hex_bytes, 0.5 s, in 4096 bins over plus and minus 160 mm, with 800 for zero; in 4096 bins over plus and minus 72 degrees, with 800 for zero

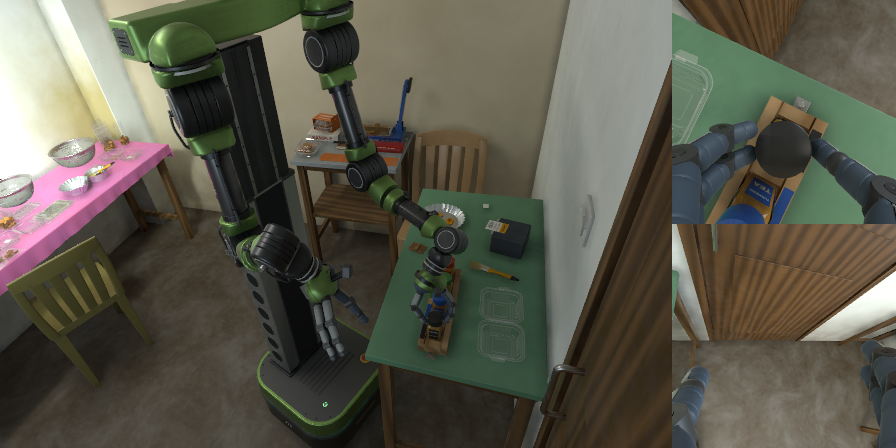R -50 702 551, 44 72 -54, -36 -41 -84, 126, tips 0 -75 146, 12 74 147, -12 74 147. L 173 984 803, 8 93 -37, -100 7 -3, 44, tips 0 31 145, 12 -31 147, -12 -30 146. Base. Camera 1091, -7 61 79, 99 11 0

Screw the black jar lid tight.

80080080080080080000080080080080080080080080080081A80A804A42799283A338008118008008008008007F1800800800800
